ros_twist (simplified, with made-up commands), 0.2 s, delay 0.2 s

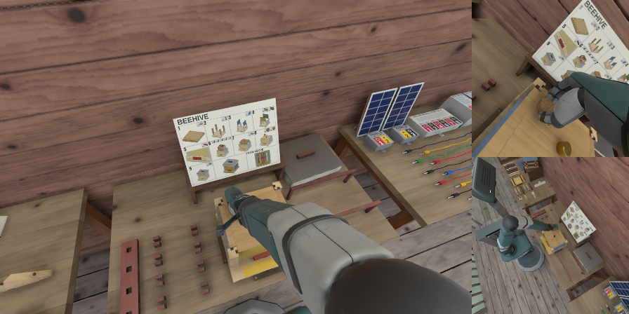R 58 515 202, 0 -1 -100, 3 100 -1, 27, tips 16 26 124, 22 69 126, 4 67 125. Base. Head 70 53. Camera -34 242 873, 21 57 -79, 94 -35 0

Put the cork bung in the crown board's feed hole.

twist: {linear: {x: 0.000, y: -0.001, z: -0.011}, angular: {x: 0.00, y: 0.00, z: 0.00}}
gripper: {position: 0.012}
thumb: {thumb_x: 0.000, thumb_y: 0.000, thumb_z: 0.000}
index: {index_x: 0.000, index_y: 0.000, index_z: 0.000}
middle: {middle_x: 0.000, middle_y: 0.000, middle_z: 0.000}
cmd_vel: {linear: {x: 0.000, y: 0.000}, angular: {z: 0.00}}
head: {pan: 0.00, tilt: 0.00}
